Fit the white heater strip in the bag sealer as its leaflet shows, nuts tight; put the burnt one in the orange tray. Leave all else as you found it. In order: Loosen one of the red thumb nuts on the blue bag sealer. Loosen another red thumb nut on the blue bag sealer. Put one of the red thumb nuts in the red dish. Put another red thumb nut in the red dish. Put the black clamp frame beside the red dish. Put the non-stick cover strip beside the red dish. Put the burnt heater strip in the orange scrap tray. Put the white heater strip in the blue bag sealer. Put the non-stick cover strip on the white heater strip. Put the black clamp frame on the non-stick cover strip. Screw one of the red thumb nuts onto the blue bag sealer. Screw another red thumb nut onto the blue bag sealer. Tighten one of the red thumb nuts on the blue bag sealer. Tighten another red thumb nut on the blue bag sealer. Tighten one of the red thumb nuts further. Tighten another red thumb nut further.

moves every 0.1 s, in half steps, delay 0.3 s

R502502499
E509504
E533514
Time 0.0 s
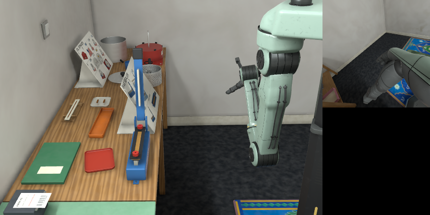C527 R591686647459571558590519540115t519487648i527625649m505626650r484626645e595704537

E566528
E598542
E620552
E630556
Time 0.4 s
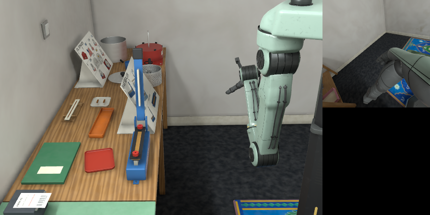C527 R591686647459571557590519540115t519487648i527625649m505626650r484626645e595704537

E625553
E605545
E572531
hold
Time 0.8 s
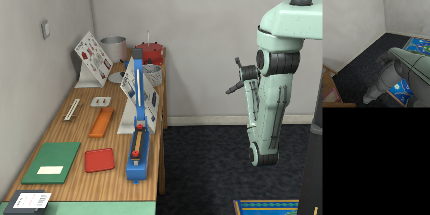C527 R591686647459571557590519540115t519487648i527625649m505626650r484626645e595704537

hold
hold
hold
hold
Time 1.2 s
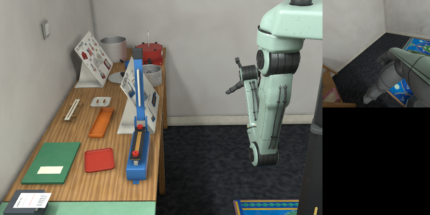C527 R591686647459571557590519540115t519487648i527625649m505626650r484626645e595704537

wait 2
R503498499
R503488499e497486508
R503474499e498470506
R504462499e497460508
R504454499e496458516
